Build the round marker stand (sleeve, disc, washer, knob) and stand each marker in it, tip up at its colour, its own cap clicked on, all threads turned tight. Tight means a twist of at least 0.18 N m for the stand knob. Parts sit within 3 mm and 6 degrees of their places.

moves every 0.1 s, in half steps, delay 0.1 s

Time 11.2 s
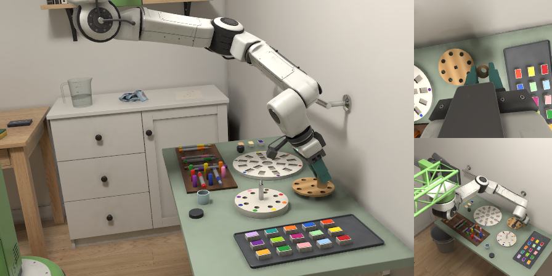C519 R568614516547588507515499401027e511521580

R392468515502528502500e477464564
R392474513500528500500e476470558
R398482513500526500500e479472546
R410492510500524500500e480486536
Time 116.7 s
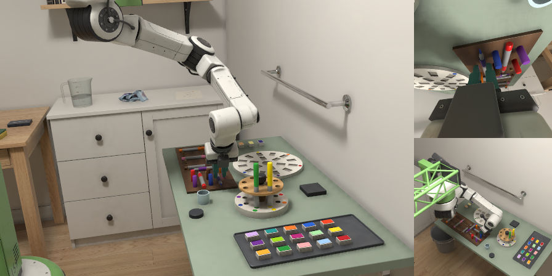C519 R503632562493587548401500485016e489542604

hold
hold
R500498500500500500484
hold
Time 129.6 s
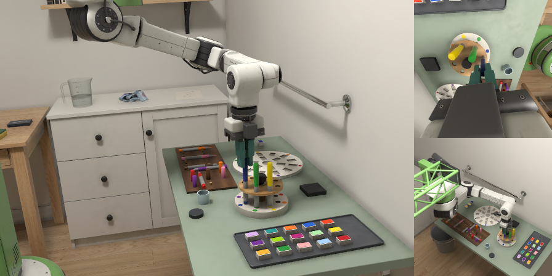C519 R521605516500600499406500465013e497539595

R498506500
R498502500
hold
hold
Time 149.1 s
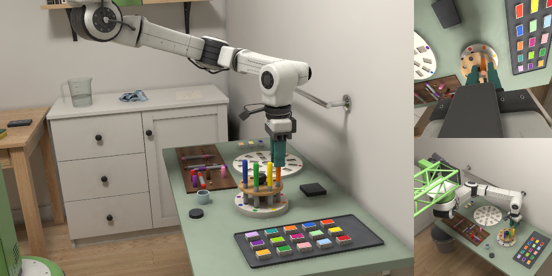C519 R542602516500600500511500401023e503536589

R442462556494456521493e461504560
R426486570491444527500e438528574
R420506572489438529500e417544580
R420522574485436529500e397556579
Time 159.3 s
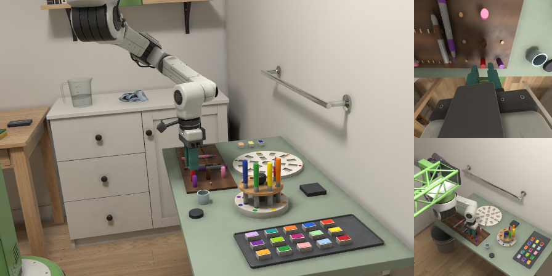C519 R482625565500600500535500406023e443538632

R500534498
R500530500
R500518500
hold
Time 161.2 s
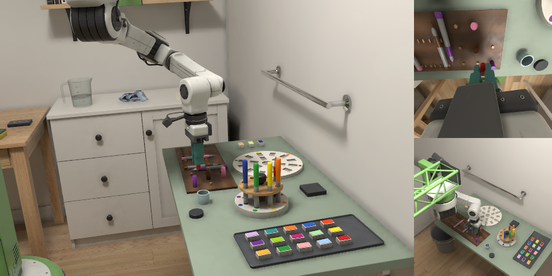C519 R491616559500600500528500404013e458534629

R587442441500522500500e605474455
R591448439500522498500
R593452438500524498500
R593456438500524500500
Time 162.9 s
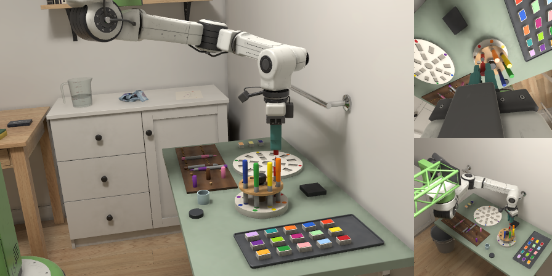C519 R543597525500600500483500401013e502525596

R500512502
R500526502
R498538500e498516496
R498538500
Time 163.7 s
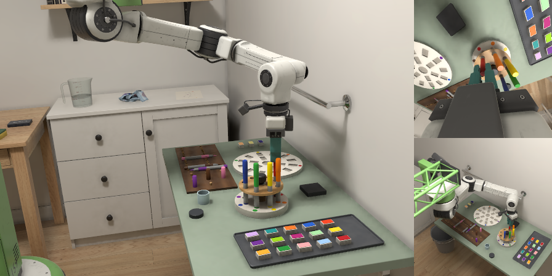C519 R543606525500600500483500401013e501530594

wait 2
R498518502
R498516502
R498504502
R498492502
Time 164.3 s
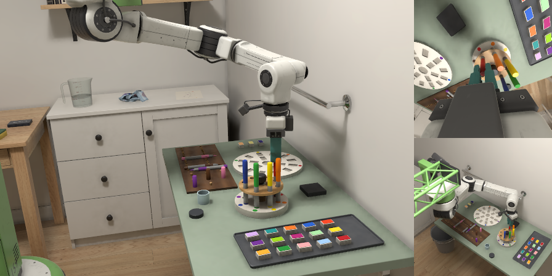C519 R543606525500600500483500401013e501530595

R498490500
hold
hold
R500498500
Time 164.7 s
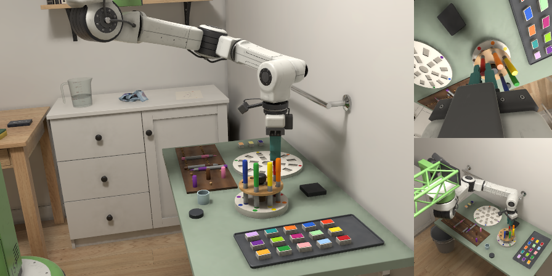C519 R543605525500600500483500401013e501530595

hold
R500504500
R500508500500500502510
R500506500
R500502500500500500500
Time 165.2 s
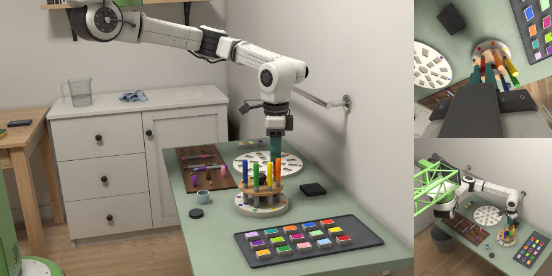C519 R543606525499600500483500401013e501531594

hold
hold
hold
R498496500
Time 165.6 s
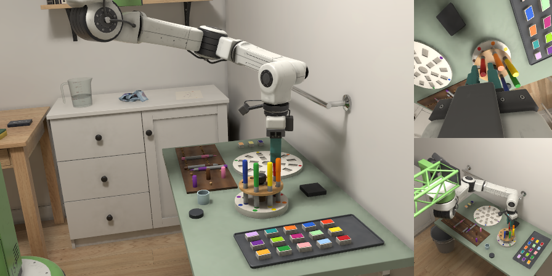C519 R543606525500600500483500401023e501531595

R498486500
R500474500e504480502
R502472500
R500476500
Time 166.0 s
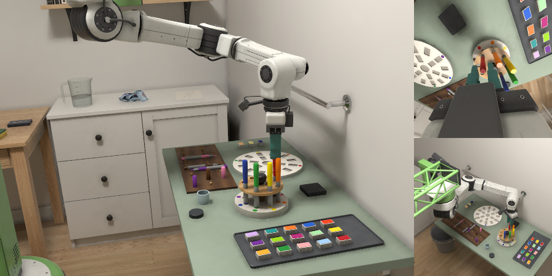C519 R543602525500600500483500401023e502527595

R500486500
hold
R500498500
R500498500500500500477
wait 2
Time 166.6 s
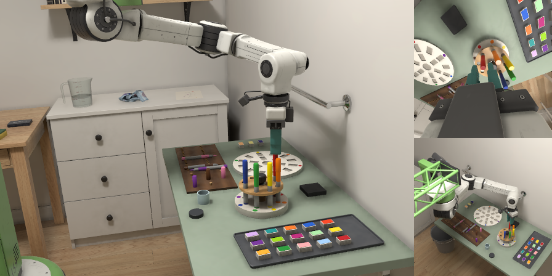C519 R543600525500600500483500401023e502527595

hold
hold
hold
hold
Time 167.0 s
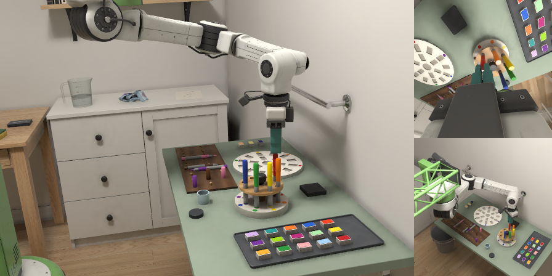C519 R543600525500600500483500401000e502527595

hold
R500502500
R500508500
R498516500
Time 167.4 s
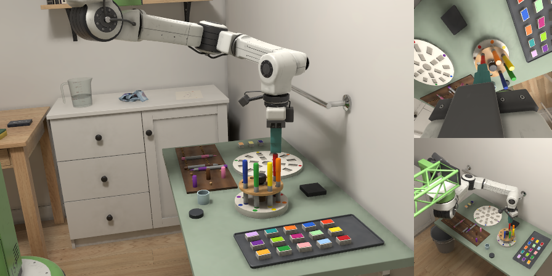C519 R543601525500600500483500401000e502527595

R498518500
R500518500
R500524502
R498530502
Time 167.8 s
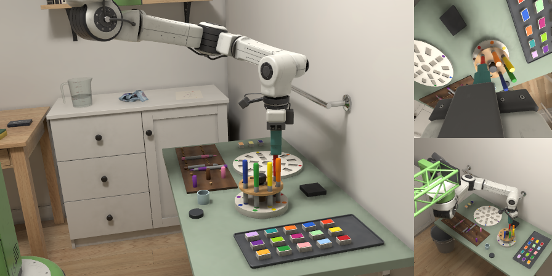C519 R543601525500600500483500401000e502528595

R498532502
hold
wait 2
R496518504
R496506504
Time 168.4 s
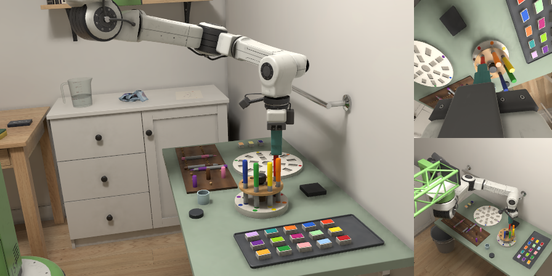C519 R543601525500600500483500401000e502528595

R498494502
R498482504e502484504
R486472519499498506500
R472474539501494512516
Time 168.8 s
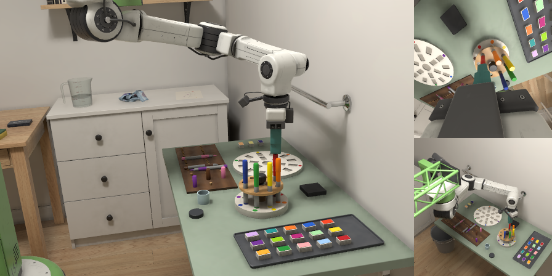C519 R542599526499600500484500401000e501526597

R455490568504490523500
R440506588505488529500e458504554
R431522597503486532500e450510557
R429528599502486534500
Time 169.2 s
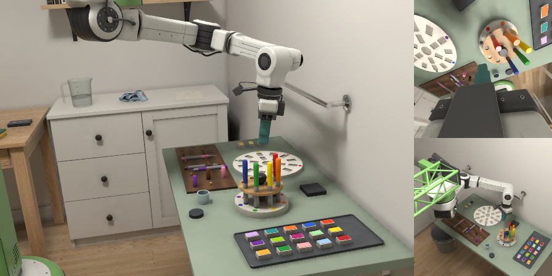C519 R532598542482598501491500400005e492526608

R431534599502488534500
R433536597502488534500
R433538595501486532500e448522537
R433540595501486532500e450518533
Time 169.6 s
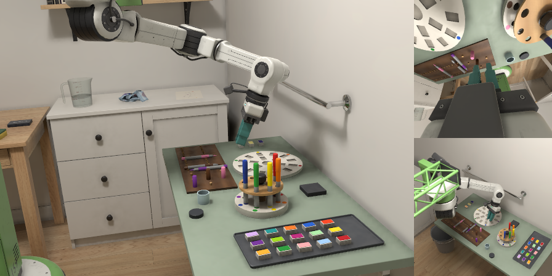C519 R516605563458591499501500400016e480532617

R434544593499488532500e453520527
R436546590499488532500
R443548582499488528500
R452548571497490524500
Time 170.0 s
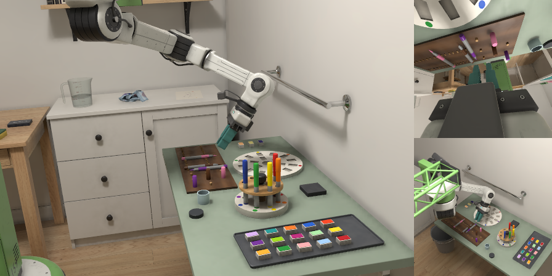C519 R502615583438578493511500401016e470537622

R464546550498494518500
R479540530501496510500
R491524513
R498508504
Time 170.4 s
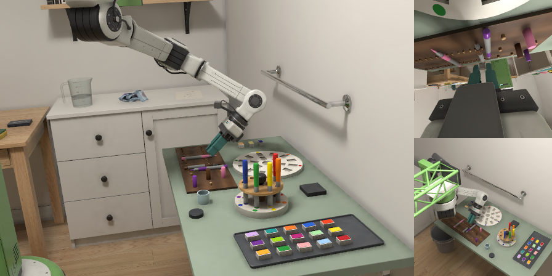C519 R496624592430571488516500401016e468542621

hold
hold
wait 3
R502500498
hold
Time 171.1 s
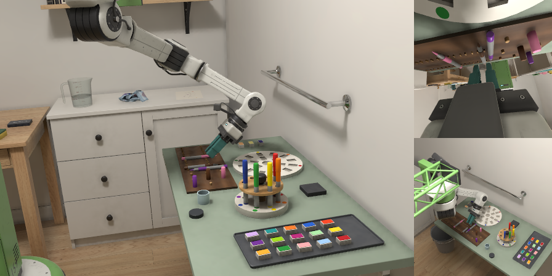C519 R495625592430571489516500401016e468542621

hold
hold
R498518502
R498536504
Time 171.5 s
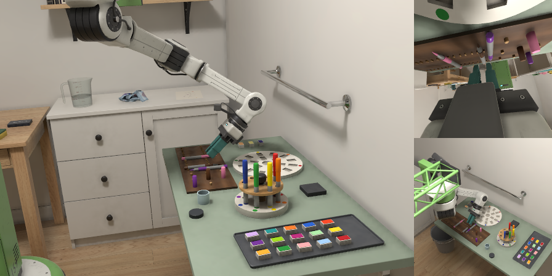C519 R496626592430571489516500401016e468543620

R498542504498500502500e510518485
R500536502
R500522500500500500500
R500512502502500498484
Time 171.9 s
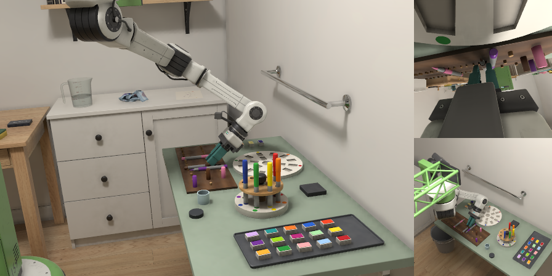C519 R495633593430570488516499401016e470547617

hold
hold
hold
hold
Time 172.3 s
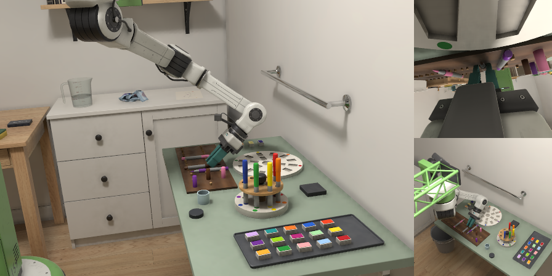C519 R495634592430570488516500401012e470547617

hold
hold
hold
hold
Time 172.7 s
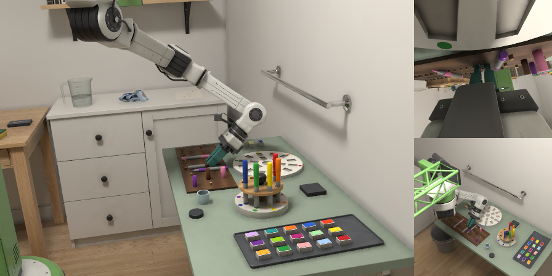C519 R495634592430570488516500401011e470547617

hold
hold
hold
R500474500500500498500
R503448494501502494500
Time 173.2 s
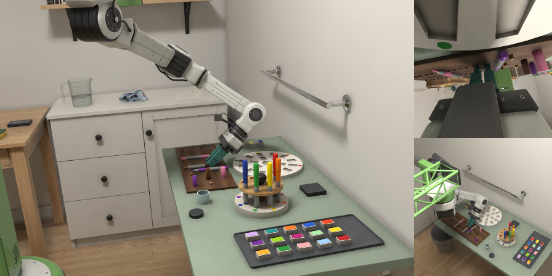C519 R495632592430571488516500401011e469546618

R512430479502506484500
R524424460503510472500
R536426446505514456500e487440531
R545434432504516446500e491446523
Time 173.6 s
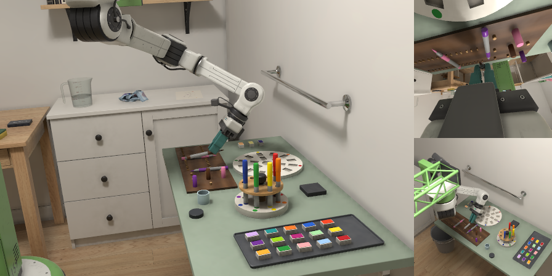C519 R501617585446584496509500400011e466535625

R552442425500518442500e494458515
R555450421498520439500e499472508
R553456419496522439500e502480504
R553460417494522439500e502488502
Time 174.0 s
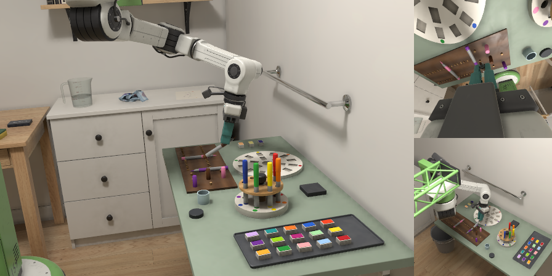C519 R512605568488599501493500400011e465528628

R555462417491520439500e502498498
R553466415488520440500
R554470413486520440500
R551472415486520440500
